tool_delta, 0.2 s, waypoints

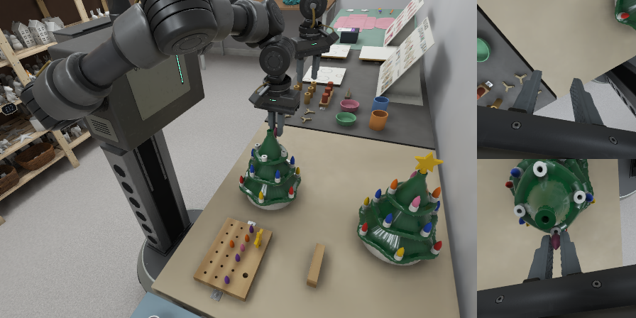R 73 429 641, 0 100 1, -88 -1 48, 11. L 191 361 836, 0 100 0, -95 0 -30, 40. Base. Camera 1460, -5 63 77, 100 8 0

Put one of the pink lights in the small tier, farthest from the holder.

R499499512500500500497 L500500500 B500500500
